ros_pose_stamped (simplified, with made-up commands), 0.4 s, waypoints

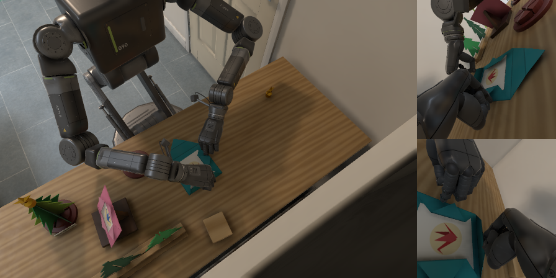R 568 -94 26, 23 8 -97, 50 84 19, 0, tips 21 44 80, 17 47 124, 6 44 74, -10 40 66, -22 38 60. L 481 -5 14, 32 -18 -93, -34 90 -29, 0, tips 21 -44 80, 18 -46 123, 6 -44 74, -10 -40 66, -22 -38 59. Camera 779 -299 928, -33 32 -89, 67 74 2
right_pose: {position: {x: 0.5675, y: -0.0938, z: 0.0262}, orientation: {x: 0.272, y: 0.954, z: 0.071, w: 0.102}}
right_gripper: {position: 0.0000}
right_thumb: {thumb_x: 0.0209, thumb_y: 0.0439, thumb_z: 0.0804}
right_index: {index_x: 0.0174, index_y: 0.0467, index_z: 0.1242}
right_middle: {middle_x: 0.0059, middle_y: 0.0438, middle_z: 0.0745}
right_ring: {ring_x: -0.0098, ring_y: 0.0402, ring_z: 0.0660}
right_little: {little_x: -0.0224, little_y: 0.0384, little_z: 0.0597}
left_pose: {position: {x: 0.4808, y: -0.0048, z: 0.0145}, orientation: {x: -0.193, y: 0.963, z: -0.121, w: 0.141}}
left_gripper: {position: 0.0000}
left_thumb: {thumb_x: 0.0207, thumb_y: -0.0443, thumb_z: 0.0802}
left_index: {index_x: 0.0177, index_y: -0.0461, index_z: 0.1233}
left_middle: {middle_x: 0.0061, middle_y: -0.0437, middle_z: 0.0743}
left_ring: {ring_x: -0.0101, ring_y: -0.0400, ring_z: 0.0662}
left_little: {little_x: -0.0224, little_y: -0.0385, little_z: 0.0594}

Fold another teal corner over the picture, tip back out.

right_pose: {position: {x: 0.5362, y: -0.0925, z: 0.0202}, orientation: {x: 0.280, y: 0.952, z: 0.073, w: 0.099}}
right_thumb: {thumb_x: 0.0205, thumb_y: 0.0447, thumb_z: 0.0799}
right_index: {index_x: 0.0171, index_y: 0.0473, index_z: 0.1247}
right_middle: {middle_x: 0.0058, middle_y: 0.0442, middle_z: 0.0750}
right_ring: {ring_x: -0.0099, ring_y: 0.0402, ring_z: 0.0667}
right_little: {little_x: -0.0224, little_y: 0.0384, little_z: 0.0596}
left_pose: {position: {x: 0.4800, y: -0.0013, z: 0.0004}, orientation: {x: -0.190, y: 0.965, z: -0.112, w: 0.138}}
left_thumb: {thumb_x: 0.0211, thumb_y: -0.0441, thumb_z: 0.0806}
left_index: {index_x: 0.0186, index_y: -0.0410, index_z: 0.1214}
left_ring: {ring_x: -0.0102, ring_y: -0.0400, ring_z: 0.0656}
